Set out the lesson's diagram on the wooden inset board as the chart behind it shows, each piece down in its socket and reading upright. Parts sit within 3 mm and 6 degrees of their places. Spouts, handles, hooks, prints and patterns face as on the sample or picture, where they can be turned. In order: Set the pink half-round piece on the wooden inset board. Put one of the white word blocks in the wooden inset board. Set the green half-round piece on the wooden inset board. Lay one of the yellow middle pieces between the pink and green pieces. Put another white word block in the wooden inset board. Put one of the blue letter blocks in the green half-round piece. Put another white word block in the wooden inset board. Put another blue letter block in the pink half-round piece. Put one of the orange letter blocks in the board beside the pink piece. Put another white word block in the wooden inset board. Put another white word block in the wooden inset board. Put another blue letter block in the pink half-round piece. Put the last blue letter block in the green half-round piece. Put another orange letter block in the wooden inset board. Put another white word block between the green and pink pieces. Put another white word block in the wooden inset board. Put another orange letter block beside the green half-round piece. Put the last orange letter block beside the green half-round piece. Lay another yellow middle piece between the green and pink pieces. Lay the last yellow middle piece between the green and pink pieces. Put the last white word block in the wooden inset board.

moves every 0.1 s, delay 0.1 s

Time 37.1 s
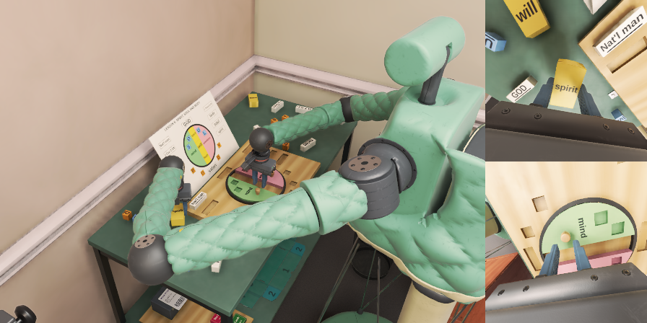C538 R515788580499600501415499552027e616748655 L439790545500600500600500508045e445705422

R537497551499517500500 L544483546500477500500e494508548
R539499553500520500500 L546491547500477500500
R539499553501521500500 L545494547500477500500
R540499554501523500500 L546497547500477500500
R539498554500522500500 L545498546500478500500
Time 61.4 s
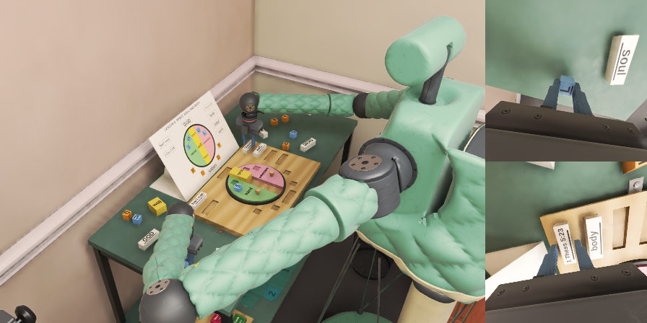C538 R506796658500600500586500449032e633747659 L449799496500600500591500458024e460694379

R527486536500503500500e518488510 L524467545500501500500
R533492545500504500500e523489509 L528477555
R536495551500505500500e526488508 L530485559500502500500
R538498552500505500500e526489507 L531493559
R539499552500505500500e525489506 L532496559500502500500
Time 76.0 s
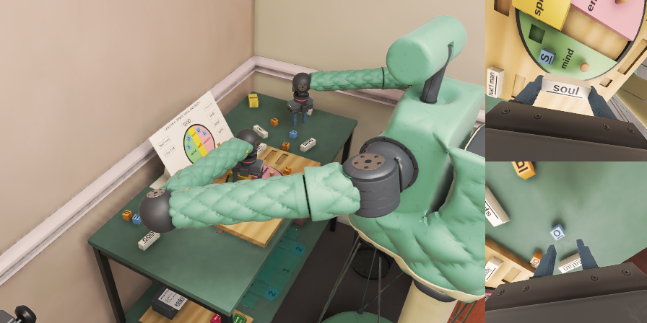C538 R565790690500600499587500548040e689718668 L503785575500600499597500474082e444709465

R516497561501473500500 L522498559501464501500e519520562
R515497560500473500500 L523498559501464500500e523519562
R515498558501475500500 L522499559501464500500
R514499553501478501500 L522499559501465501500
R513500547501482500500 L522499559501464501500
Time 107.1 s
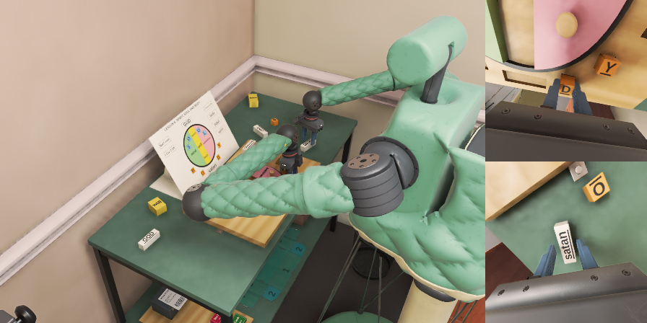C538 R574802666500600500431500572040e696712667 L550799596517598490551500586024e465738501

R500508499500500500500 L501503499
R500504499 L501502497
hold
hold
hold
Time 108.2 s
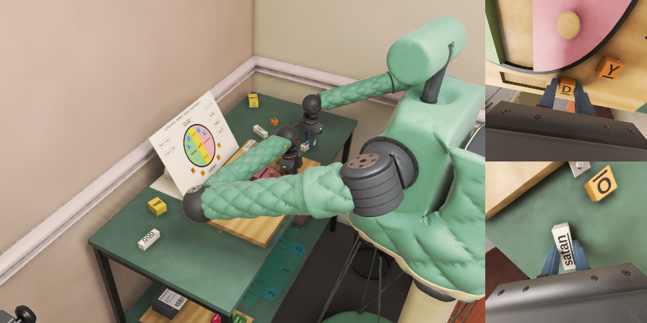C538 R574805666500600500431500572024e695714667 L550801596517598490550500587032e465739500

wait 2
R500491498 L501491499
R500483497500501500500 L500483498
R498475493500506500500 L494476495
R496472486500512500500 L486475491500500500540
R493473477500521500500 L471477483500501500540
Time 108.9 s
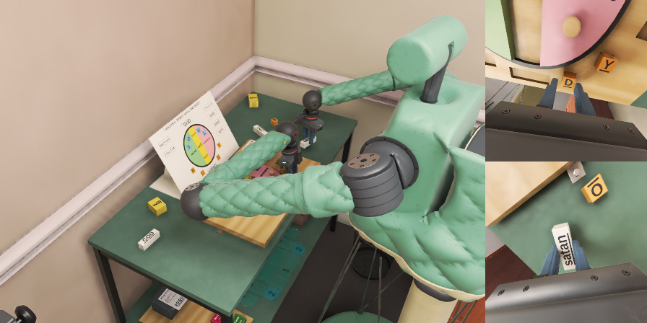C538 R573798665500600500435500576024e696712667 L548794595516598491550500586032e463737500

R491477470500528500500e488505502 L457484476500501501540
R489483464500534500500e484509502 L447491471501501502535
R488487462500537499500e482513502 L444495469501501502500
R488492460500538500500e479517501 L443498468501501502500
R487495459500538500500 L442499468501501502500
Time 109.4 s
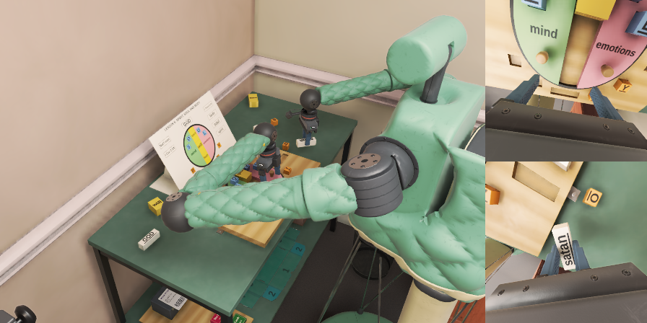C538 R567789648500600500488500599024e692714668 L523788582514599492552500586098e453728480

R488497459500537500500 L443499469501501502500
R488498459500538500500 L443498468501501503500
R488498459500539500500 L442499468502501503500e492483454
R487498458500539500500 L441500467502501503500e494482455
R487499459500538500500 L441499467501501502500
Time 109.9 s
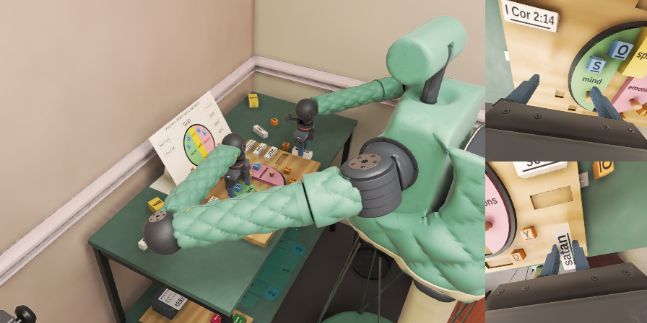C538 R560788627500600500555500583024e681726667 L491788566510599494553500585098e446719453

R487499459500538500500 L442499468501501502500
R487499459500538500500 L443499469501501503500
R488499459500538500500 L444499469501501503500
R488499458500539500500e467534485 L441498468502501503500e502487467
R488499458500539500500e467535482 L441498467502502502500e503487469
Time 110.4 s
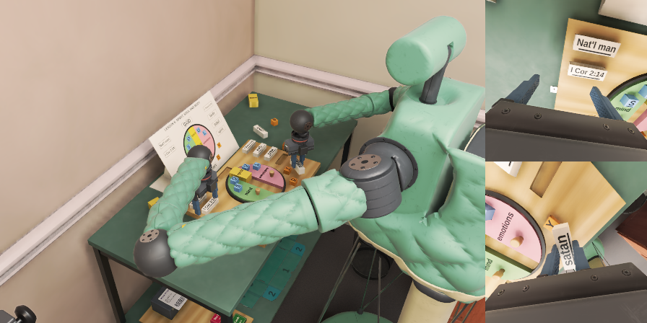C538 R553788605500600500596500528024e667742662 L460788549506600496555500583098e445712430

R487499460500538500500e468535479 L443498468501501502500e504490474
R488499460500537500500e468537476 L444499469501501503500e504492477
R489500462500534500500e470536474 L443499469502501503500e504493480
R490503466501528500500e474532475 L446500471502501502500e503494484
R492506470501520501500e478526477 L451502473501501502500
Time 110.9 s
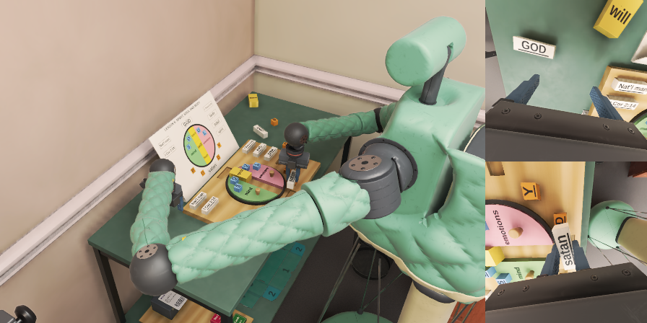C538 R546789584501600500593499463024e651761651 L428789533502600499557499582098e447705413

R494510476500511501500e484519482 L461505479
R497515486499505500500e493512489 L472509485
R500517495 L484511491500500501500
R501514500 L494511496
R501508501 L499507499
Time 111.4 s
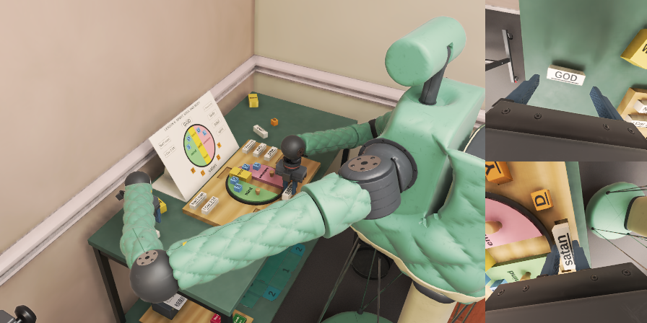C538 R543796575501600500586499449024e645770643 L412794524501600500558500582098e449704408

R501504500 L501503500
L501500500
hold
hold
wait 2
R502499501 L502498501
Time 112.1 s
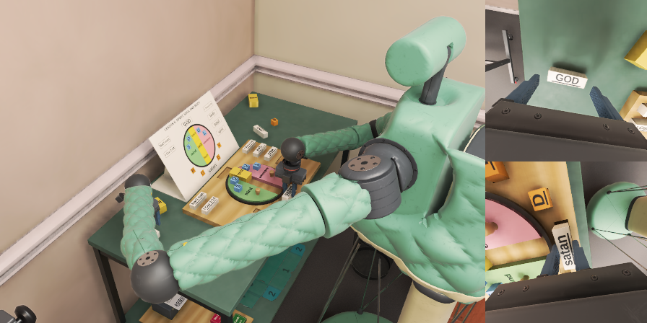C538 R543798575501600500586499449024e646771642 L411796524500600500558500582098e449705408

R503499502 L503498502
hold
hold
L502498500
hold
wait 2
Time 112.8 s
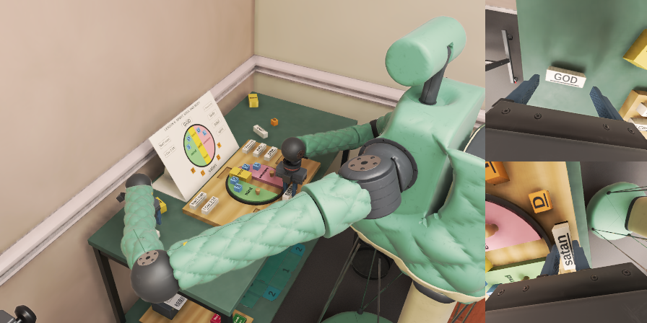C538 R543798576501600500586499449024e647770642 L412796524500600500558500582098e449705408

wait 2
R502500500 L501501499
R502502501 L501506499
R501504501 L502512499
R501505500 L502515500
R501504500 L502515500
R501503501 L501513499
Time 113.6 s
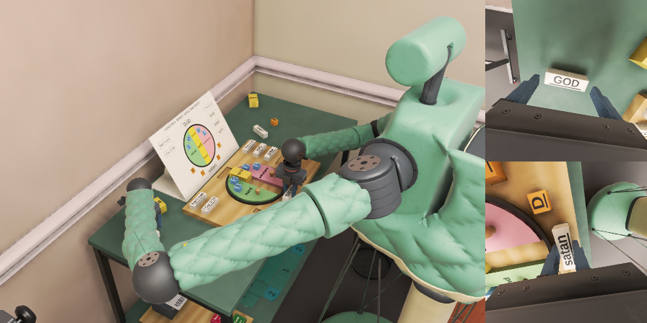C538 R544800576500600500586499449024e648771642 L412801524500600500558500582098e449707409

R501502500 L501508499
R502502499 L501503500
R502501499 L501500500
hold
R502500500500500500500
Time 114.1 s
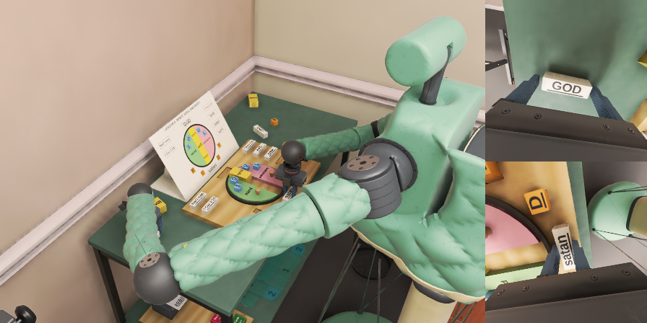C538 R543801576500600500586500449024e648771642 L412805524500600500558500582098e449709410

hold
R501500500500500500510 L502498500500500501460
R501500500500500500508 L502498500500500501460
L501498500500500500460
R501499500 L501498500500500500490
L501498500500500500490
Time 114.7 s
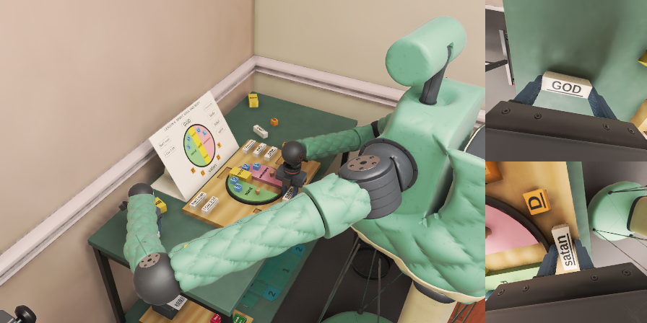C538 R544802576500600500586500449032e648771642 L412805524500600500558500582083e449709409

L501498500500500500490
hold
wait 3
R502492500 L502491501
R502484501 L502482502
R501477506e492492507 L505472506
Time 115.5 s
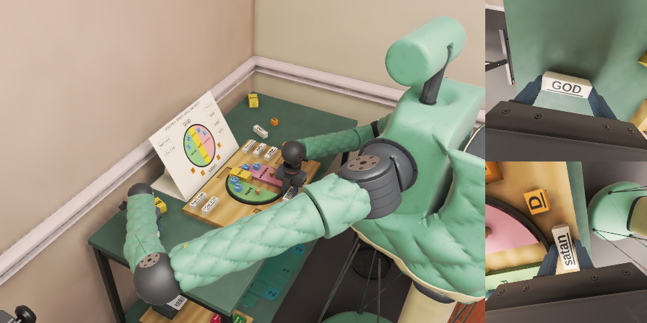C538 R544800576500600500586500449032e648771642 L412804524500600500558500582082e449709409

R501475514500501500508e494488511 L511464513
R500479530500502500500 L521464527500499500500
R499485545500504500500 L530469540e490498531
R498491558500506500500 L537478549500499500500e489502541
R499497563500507500500 L538486551500498500500e491507544
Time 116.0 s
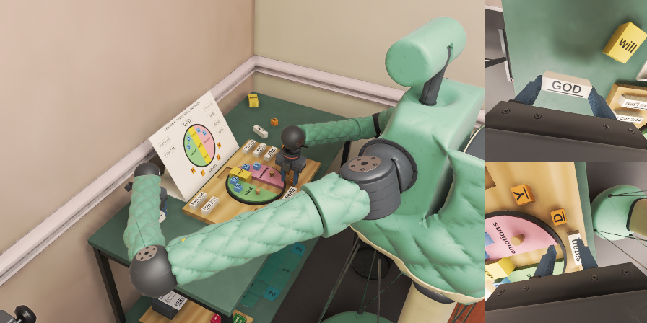C538 R543790588500600500584500446040e650764648 L420789535500600500557500582082e447705414

R499499565500507500500 L539493552e492510549
R498498565500507500500 L539496552500499500500
R498498564500507500500 L539498551500499500500
R498498564500507501500 L539498552500498500500
R498499564501508501500 L539498552
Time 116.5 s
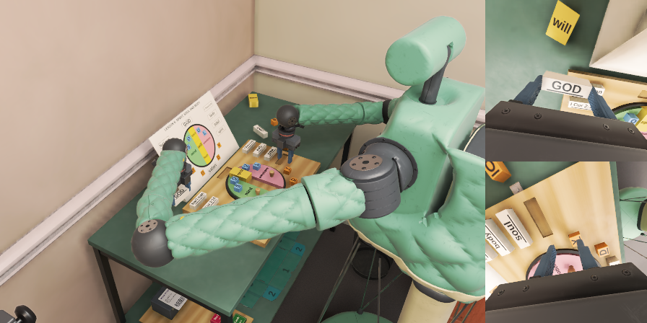C538 R542789623501600500577499436040e662753656 L440785562500600500555500584082e443709437

R498499566501508500500e505484509 L540498553501498500500e502510559
R498498566501507500500e501485509 L539498553
R498498563500507500500e498489507 L538499551500499500500
R497498563500508501500e494492506 L538499551500499500500
R497498564501508501500 L538498550501498500500
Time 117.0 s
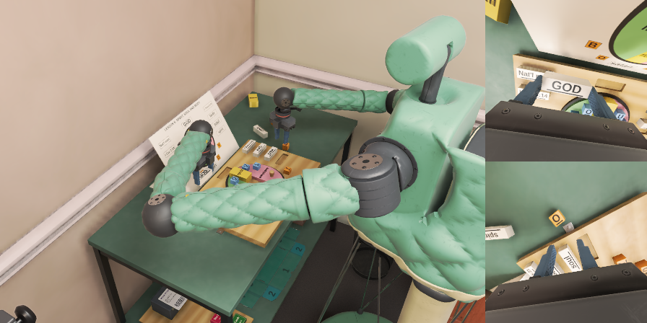C538 R541790658501600499567499426040e667745661 L461786591500600500552500585082e445714466

R498498564501507500500 L534501546
R497497564501507500500 L530505539
R497498564501508500500 L520511526
R497498562501507500500 L512516514
R497500553501505500500e476495504 L504519504
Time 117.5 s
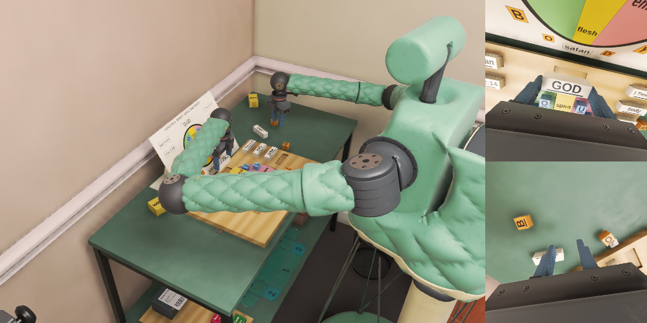C538 R540790693500600499556499417040e663741663 L478788613500600500551500586082e451718489

R497502544501504500500e476496503 L501519500
R498506531e479499501 L500514498
R499508520 L501509498
R500509508 L501504499
R500508502
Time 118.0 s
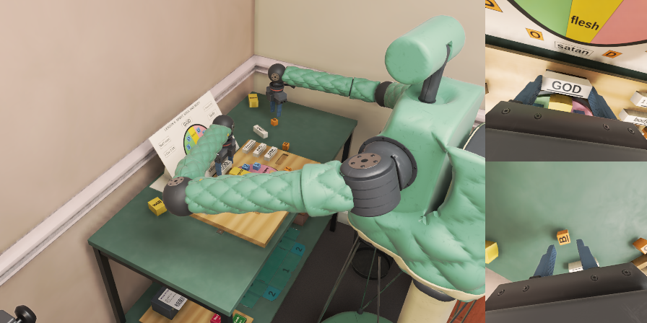C538 R539793715500600499551499414040e657738665 L479797615500600500551500586082e454722491

hold
R500500498
hold
L500498498
hold
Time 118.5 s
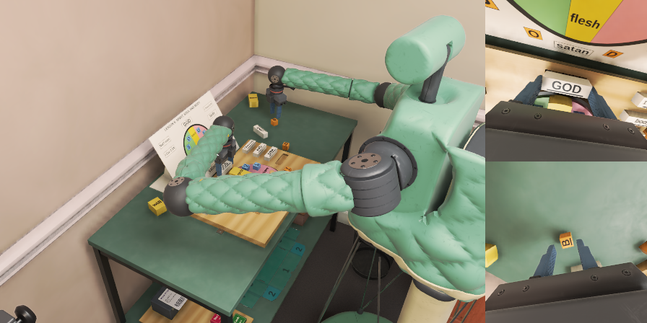C538 R539795716500600500551499414040e656739665 L479798615500600500551500586082e454723491

hold
R500498498 L499498498
R499497497 L499499497
hold
L500499498
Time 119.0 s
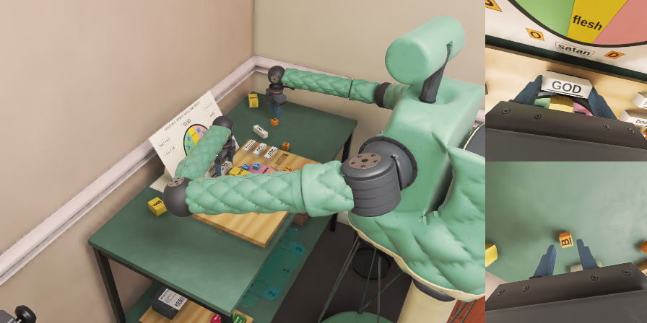C538 R539795715500600500551500414040e656739665 L479798614500600500551500586082e454723491

R500498498 L500498499
hold
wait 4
R501502499 L501500498
R501506499501499500500 L502502498
R501512499501498500500 L502503498
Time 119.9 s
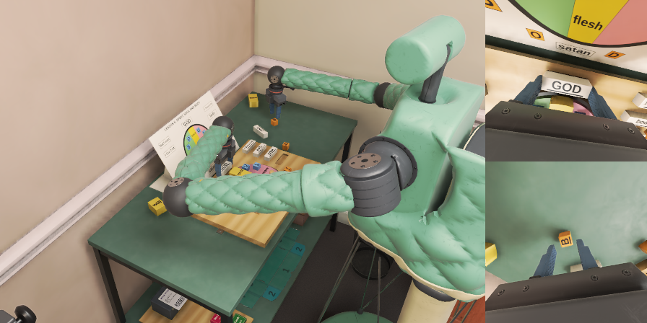C538 R539796715500600500551500414040e656739665 L479798614500600500551500586082e454723491

R500516499 L501503499
R500515499 L500503499
R500511499 L500503500
R501507499 L500502499500499500500
R501504499 L500501497
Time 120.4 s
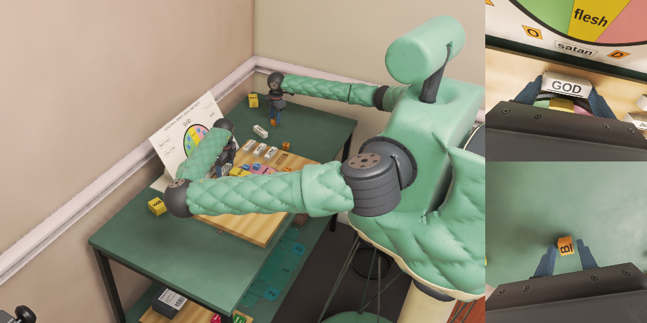C538 R539804715500600500553500415040e655742663 L479801614500600500551500586082e454724491

L500500497
hold
R500498498
hold
R500498498500500500460 L501499498500500500510
L501499498500500500509
hold
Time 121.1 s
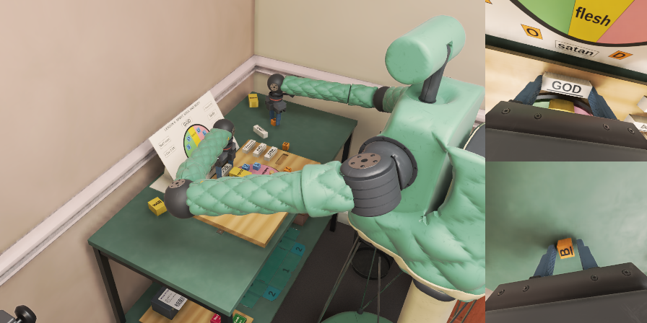C538 R539805715500600500553500415040e655743663 L479801614500600500550500586082e454724491

hold
hold
hold
R500491499 L500492499
R500482497 L500483499
R499471491500499500500 L500471498
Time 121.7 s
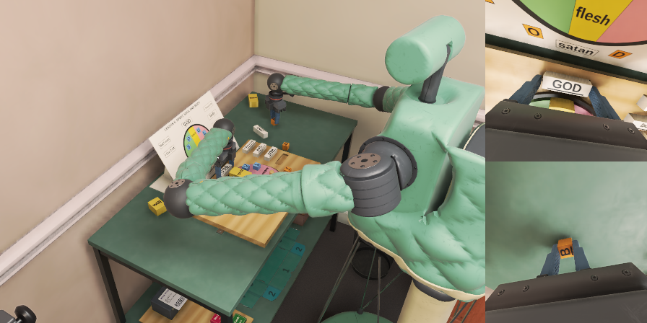C538 R539803715500600500553500415024e655743663 L479800614500600500550500586091e454724491

R498464482 L500463495
R495463467500497500500e498494503 L500459486
R493468452500496500500e498498501 L498461475
R490476441500495500500e496503498 L496467459
R490485435499494500500e493508496 L496474446
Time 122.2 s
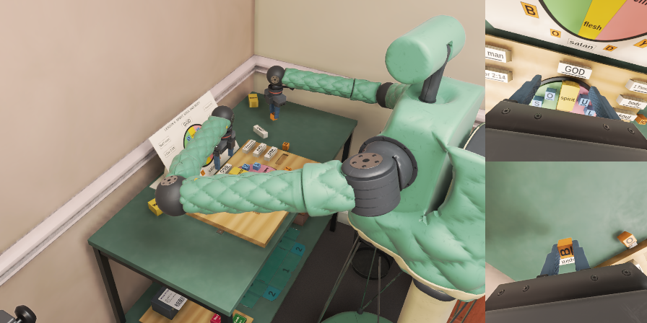C538 R536787699500600501557501418024e658739665 L479781607500600501550500586091e450716485

R489493434499494500500 L495484439
R489497433499494500500 L495491437e491493447
R489499433499494500500 L495496436e494493445
R490499435500494500500 L496498437
R490499436500494500500 L496500437
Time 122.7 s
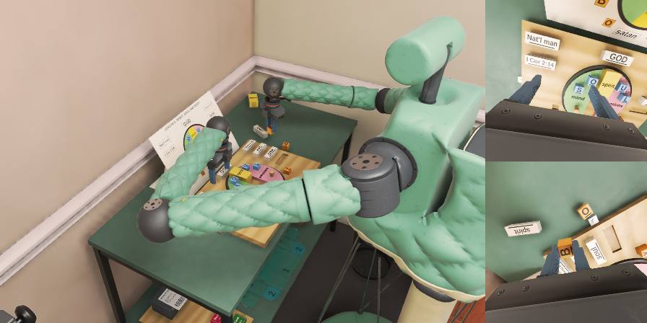C538 R530785665500600500565500424024e657744662 L475775575500600501550500586091e443710455

R490499434500494500500e476516490 L495500436
R490499434500494499500e473516490 L494499436
R489499435499494499500e471517488 L495499437
R489499434499494500500e469518486 L496500436
R490499435500494500500e469518485 L496499438
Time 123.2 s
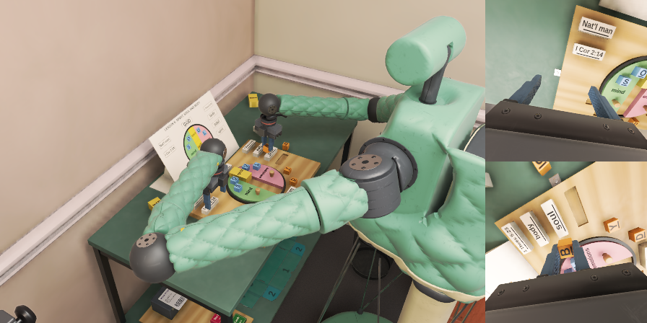C538 R524785630500600500573500432024e646752657 L472775541500600501550499586091e445706421

R491500435500494500500e466519483 L496499439
R490499436500494500500e464518481 L496499441
R491499437499494500500e464517480 L497501451
R491499435499494500500e462517477 L498503460
R491499436500494500500e461517475 L499506472
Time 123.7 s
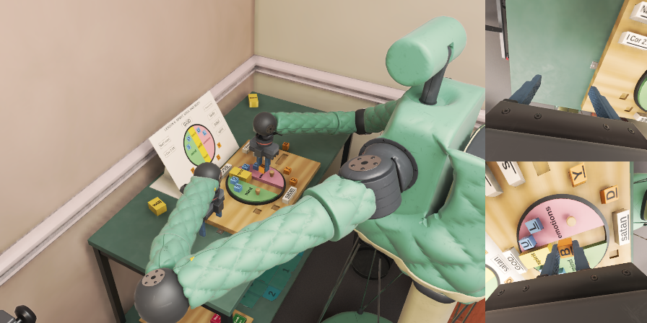C538 R518785595500600500580500441024e630761648 L469776511500600501550499586091e455698390

R490500437500495500500e460516473 L499506481
R491503438499495500500e461516471 L500507490
R492505442499495500500e465515471 L501505496
R494511453e474514474 L502502499
R496518466e485512479
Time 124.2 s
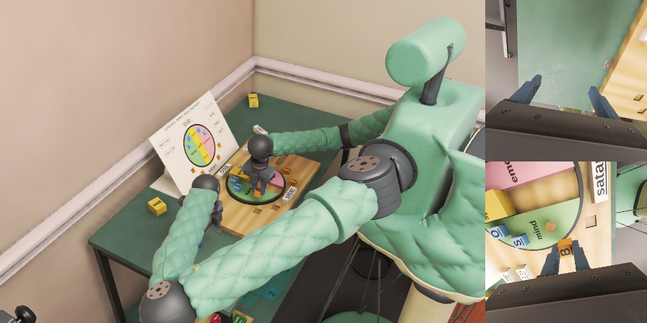C538 R512787563500600500586500449024e610770634 L468780504500600500550500586091e460697381

R499521482500499501500
R500520494
R501514500
R501510500
R501504500 L501499500
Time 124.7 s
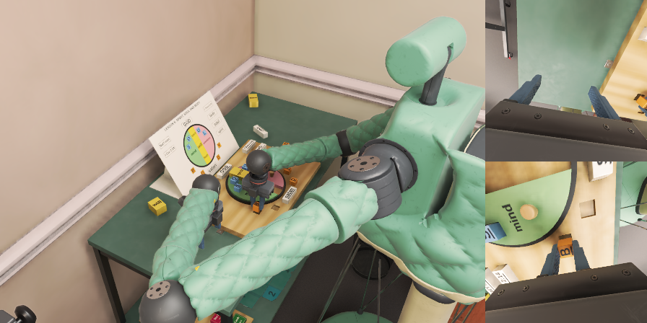C538 R511797556500600500586500449024e608775628 L469779504500600500550500586091e460697381

hold
hold
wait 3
R502499501 L502498501
R502499502 L503498502
R502499502
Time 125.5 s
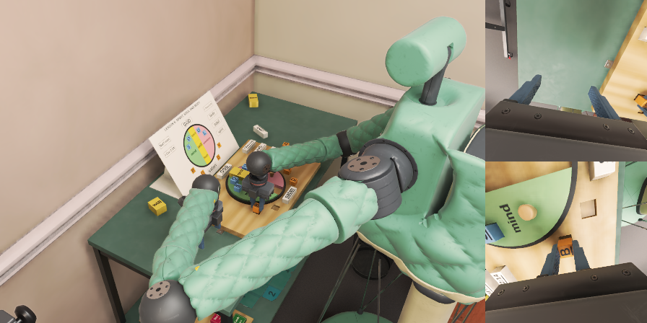C538 R511798556500600500586500449024e609775628 L469780504500600500550500586091e459697381

hold
L501499500
hold
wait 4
R502500500
R502502500
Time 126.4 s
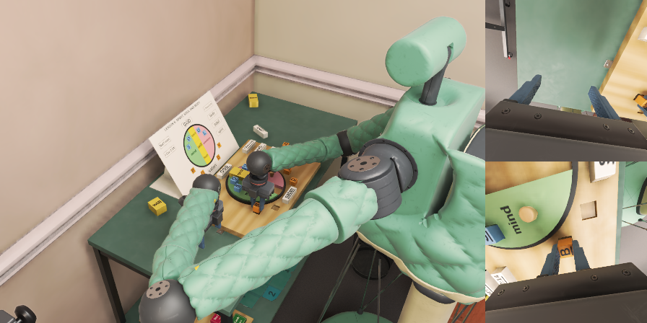C538 R511798557500600500586500449024e610775628 L469780504500600500550500586091e459697382

R502503500
R501503501
R501503501
R501503501
R501503500
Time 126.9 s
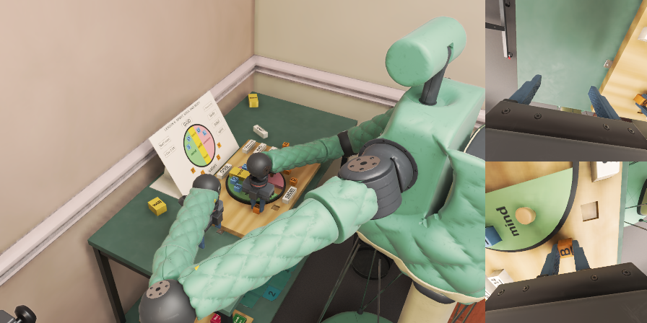C538 R511800557500600500586500449024e610776628 L469780504500600500550500586091e459697382

R502502499500501500500
hold
hold
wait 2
R501499500500500500510
R501499500500500500508
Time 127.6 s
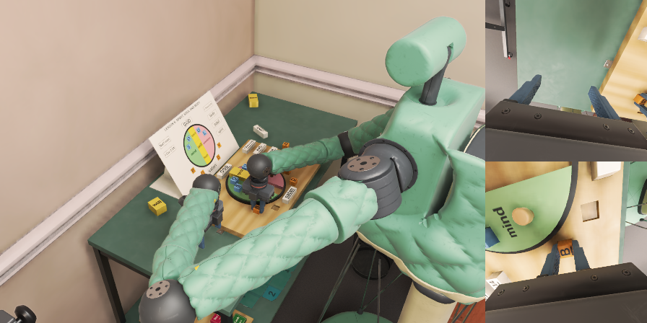C538 R511801557500600500586500449024e611776628 L469780504500600500550500586091e459697382

hold
hold
R502498500
R502491500
R502483501e492494503
